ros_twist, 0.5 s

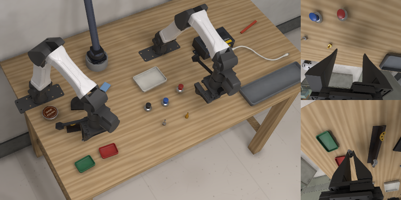R 356 -236 69, -1 1 -100, -99 13 1, 12. L 398 295 113, -5 0 -100, 2 100 0, 75. Camera 1123 -580 1583, -44 36 -82, 51 85 10

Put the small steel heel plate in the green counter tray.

right_twist: {linear: {x: 0.138, y: -0.077, z: -0.041}, angular: {x: 0.01, y: -0.02, z: 0.36}}
right_gripper: {position: 0.010}
left_twist: {linear: {x: 0.000, y: 0.000, z: 0.000}, angular: {x: 0.00, y: 0.00, z: 0.00}}
left_gripper: {position: 0.075}
